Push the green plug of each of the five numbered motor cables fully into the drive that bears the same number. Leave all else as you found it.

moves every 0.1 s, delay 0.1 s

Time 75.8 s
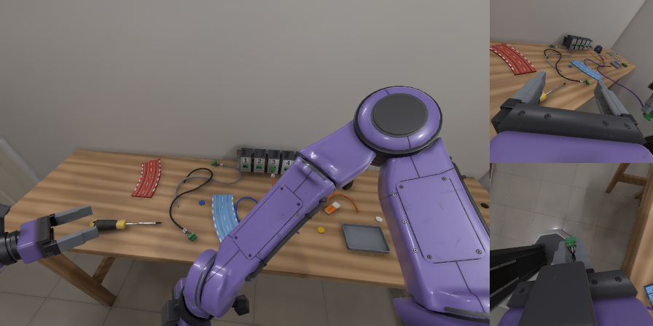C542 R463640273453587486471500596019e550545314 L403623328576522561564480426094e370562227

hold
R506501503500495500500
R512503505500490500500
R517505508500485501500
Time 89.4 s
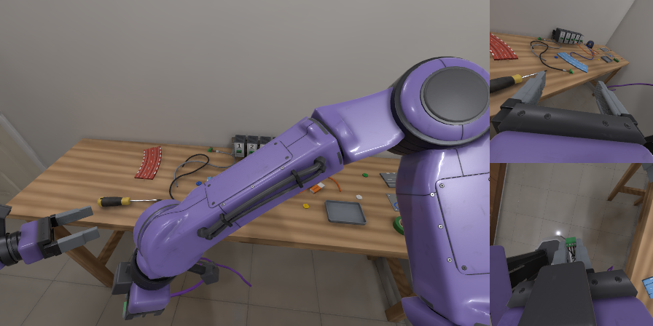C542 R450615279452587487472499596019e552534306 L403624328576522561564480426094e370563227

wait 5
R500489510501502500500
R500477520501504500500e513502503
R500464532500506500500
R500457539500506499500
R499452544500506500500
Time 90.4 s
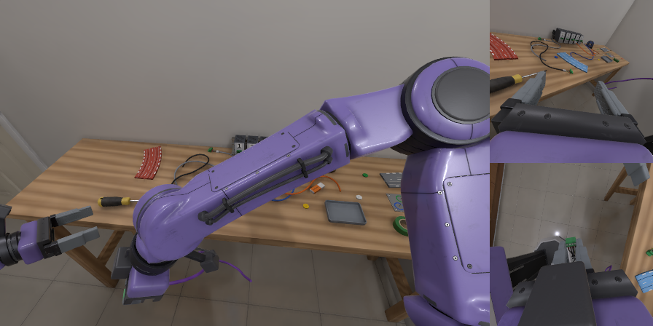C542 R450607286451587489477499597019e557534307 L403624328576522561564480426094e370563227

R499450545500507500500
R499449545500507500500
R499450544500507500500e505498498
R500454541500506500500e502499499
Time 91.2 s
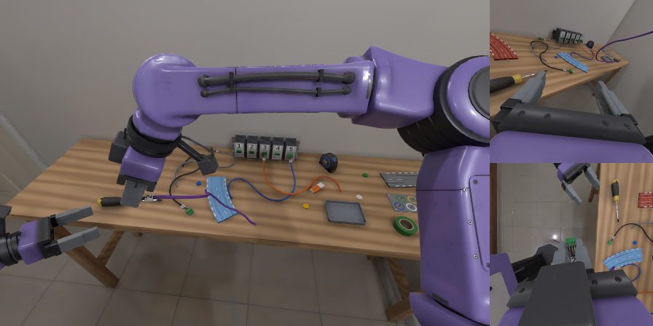C542 R450577313450587496490499600019e560533306 L403624328576522561564480426094e370563227

hold
hold
hold
hold
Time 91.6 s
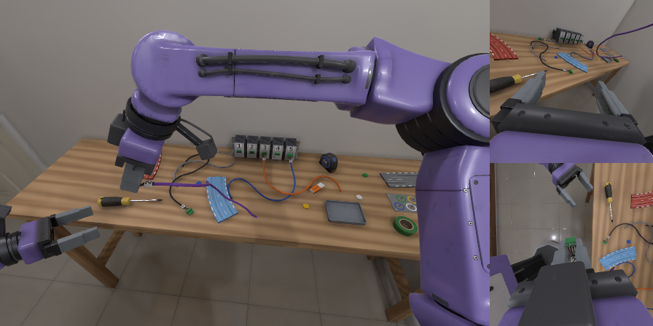C542 R450574316450587497492499600019e560533306 L403624328576522561564480426094e370563227

hold
hold
hold
hold
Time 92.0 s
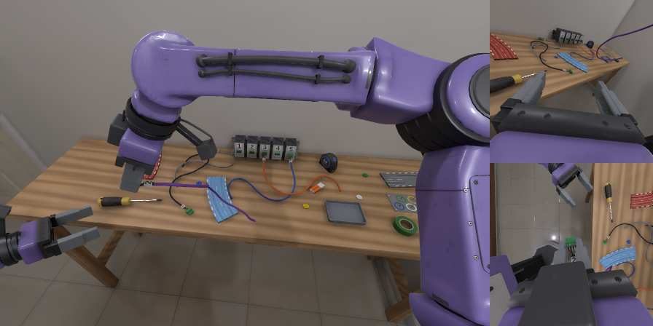C542 R450574316450587497492499600019e560533306 L403624328576522561564480426094e370563227

hold
hold
hold
hold
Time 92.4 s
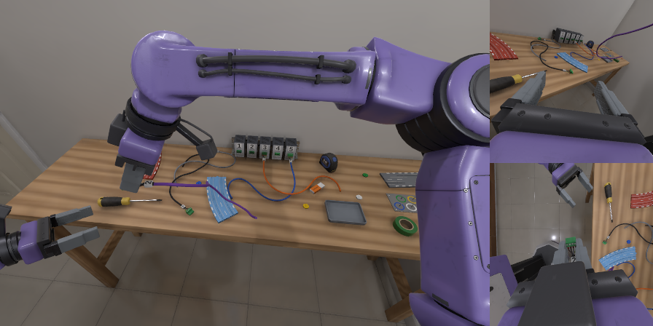C542 R450574316450587497492499600019e560533306 L403624328576522561564480426094e370563227

B508500507
B522500519
B538501533
L497504504 B549502543
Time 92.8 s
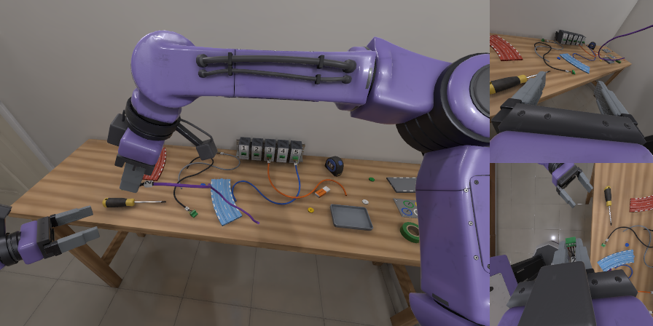C542 R449574316450586498492498600019e559533307 L403623329576522561565481426094e369563229

R497502505 B555502548
L498501500 B554502546
R500498497 B547502541
B535501531
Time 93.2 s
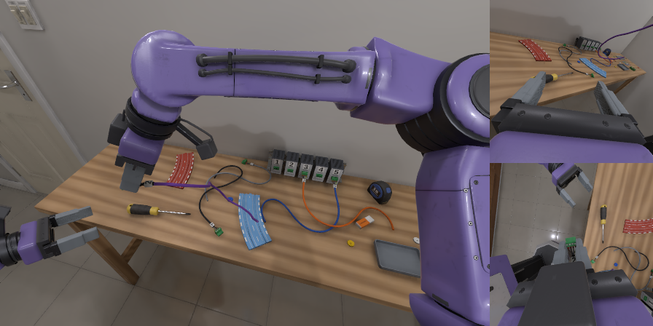C542 R450574315450587497492499600019e560533305 L403624328576522561564480426094e370563226

B518501515
R502498497 L502498498
hold
R503498497 L503497498
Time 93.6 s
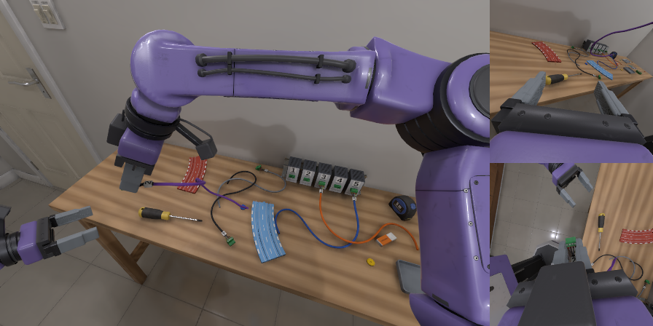C542 R450574315450587497492499600019e560533306 L403624328576522561564480426094e370563227

hold
hold
hold
hold
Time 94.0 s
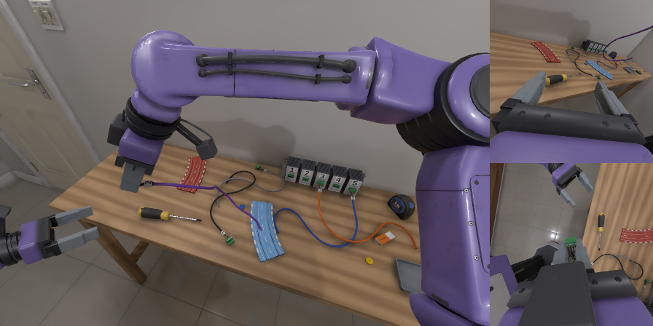C542 R450574315450587497492499600019e560533305 L403624328576522561564480426094e370563227

hold
hold
hold
hold
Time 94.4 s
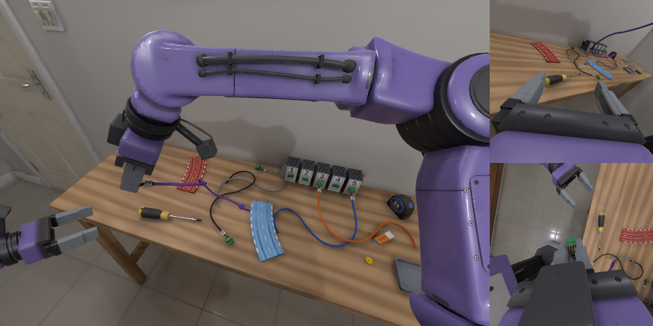C542 R450574315450587497492499600019e560533306 L403624328576522561564480426094e370563227

hold
hold
hold
hold
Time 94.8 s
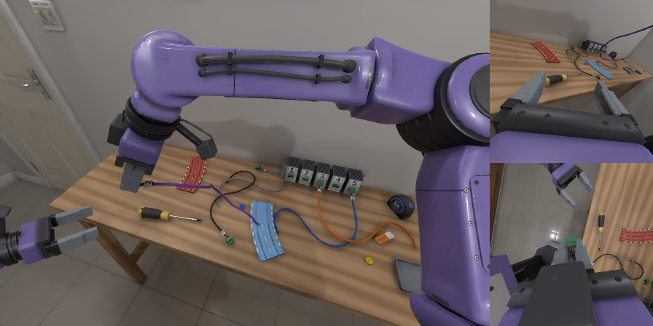C542 R450574316450587497492498600019e560533306 L403624328576522561564480426094e370563227

hold
hold
hold
hold
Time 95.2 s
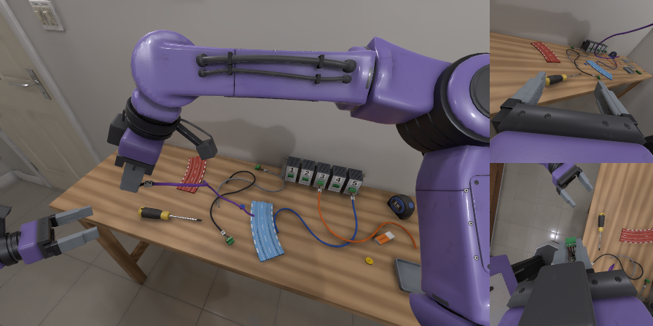C542 R450574316450587497492499600019e560533306 L403624328576522561564480426094e370563227

hold
hold
hold
hold
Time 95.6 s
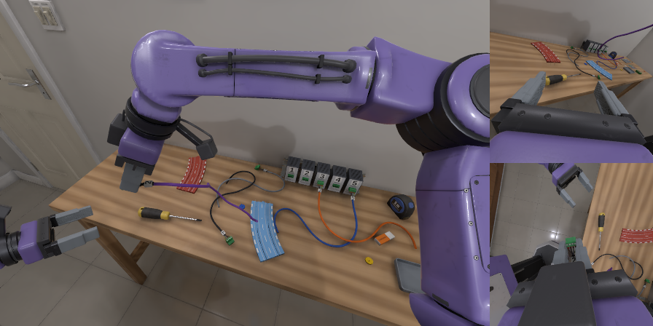C542 R450574316450587497492499600019e560533306 L403624328576522561564480426094e370563227

hold
hold
hold
hold
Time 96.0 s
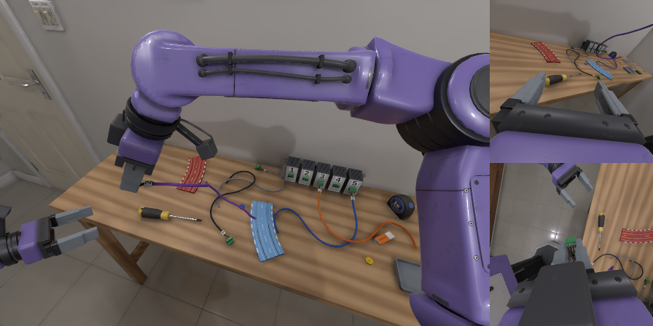C542 R450574316450587497492499600019e560533306 L403624328576522561564480426094e370563227

hold
hold
hold
hold
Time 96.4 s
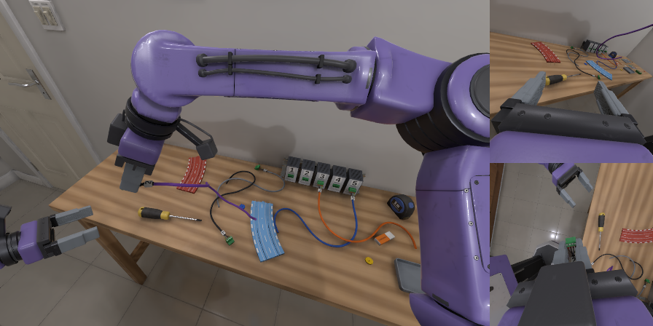C542 R450574316450587497492499600019e560533306 L403624328576522561564480426094e370563227

hold
hold
hold
hold
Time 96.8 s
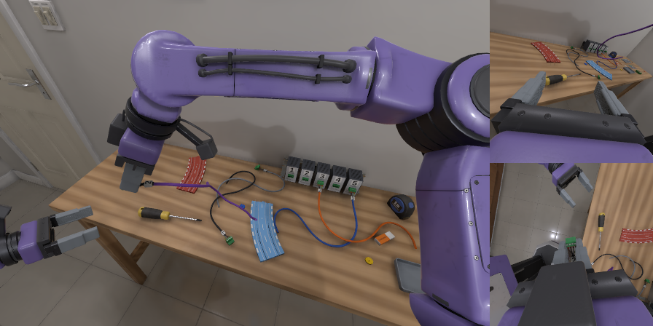C542 R450574316450587497492499600019e560533306 L403624328576522561564480426094e370563227

hold
hold
hold
hold
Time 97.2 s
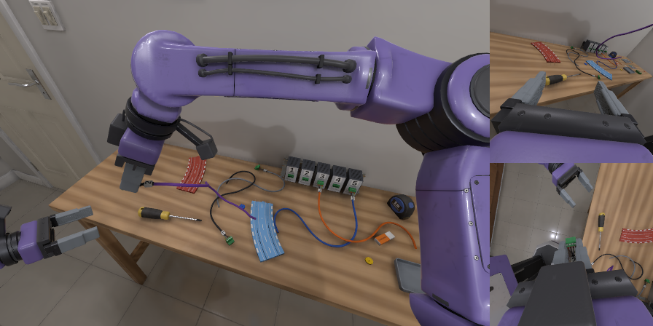C542 R450574316450587497492499600019e560533306 L403624328576522561564480426094e370563227

hold
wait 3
R506498505500505499500
R512497510499511499500
R520495516499517499500
